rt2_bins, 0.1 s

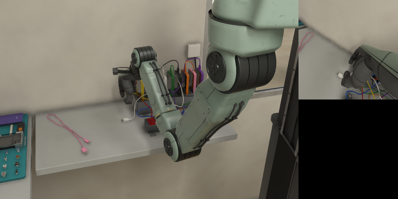R 360 -569 949, 11 4 -99, 29 -96 -1, 18, tips 22 30 129, 23 82 130, 8 53 90, -14 49 80. Camera 285 672 1612, -2 -88 -47, -100 2 -1

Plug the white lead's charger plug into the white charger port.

0 128 127 118 128 128 128 215 128 128 128 128 128 128 128 128 128 128 128 128
